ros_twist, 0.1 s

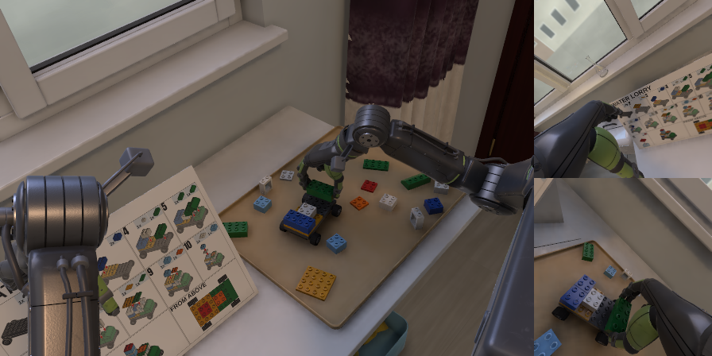R 488 -298 81, -1 1 -100, 100 -2 -2, 57, tips 15 12 124, 24 84 125, 7 84 125, -10 42 56, -22 41 51. L 533 249 365, 0 0 -100, -100 0 0, 96, tips 15 12 123, 21 -106 124, 4 -106 125, -13 -107 122, -28 -104 102. Base. Camera 116 385 835, 45 -59 -67, -84 -53 -9

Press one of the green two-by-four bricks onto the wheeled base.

right_twist: {linear: {x: -0.003, y: 0.000, z: -0.047}, angular: {x: -0.05, y: -0.01, z: -0.08}}
right_gripper: {position: 0.043}
right_thumb: {thumb_x: 0.000, thumb_y: 0.000, thumb_z: 0.000}
right_index: {index_x: 0.000, index_y: 0.000, index_z: 0.000}
right_middle: {middle_x: 0.000, middle_y: 0.000, middle_z: 0.000}
right_ring: {ring_x: 0.000, ring_y: 0.000, ring_z: 0.000}
right_little: {little_x: 0.000, little_y: 0.000, little_z: 0.000}
left_twist: {linear: {x: 0.000, y: 0.000, z: 0.000}, angular: {x: 0.00, y: 0.00, z: 0.00}}
left_gripper: {position: 0.096}
left_thumb: {thumb_x: 0.000, thumb_y: 0.000, thumb_z: 0.000}
left_index: {index_x: 0.000, index_y: 0.000, index_z: 0.000}
left_middle: {middle_x: 0.000, middle_y: 0.000, middle_z: 0.000}
left_ring: {ring_x: 0.000, ring_y: 0.000, ring_z: 0.000}
left_little: {little_x: 0.000, little_y: 0.000, little_z: 0.000}
cmd_vel: {linear: {x: 0.000, y: 0.000}, angular: {z: 0.00}}
